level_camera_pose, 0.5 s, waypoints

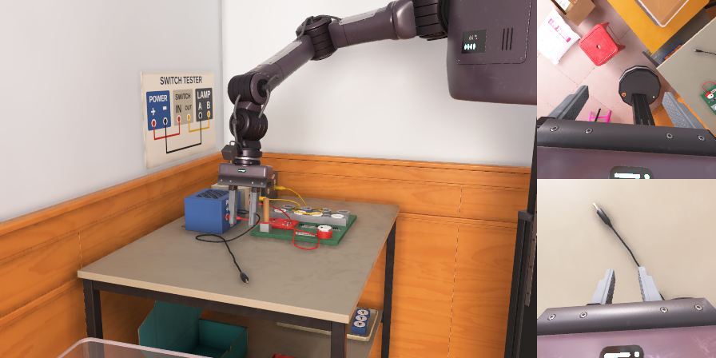R -57 315 1068, -6 98 -17, -96 -1 29, 34. L 127 -110 602, 0 100 0, -34 0 94, 110. Base. Camera 413, 0 21 98, 100 0 0
R486579517494598483404499529034 L532473401500600500466500594110 B500500500

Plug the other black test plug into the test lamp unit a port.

R487586494505598483404500474034
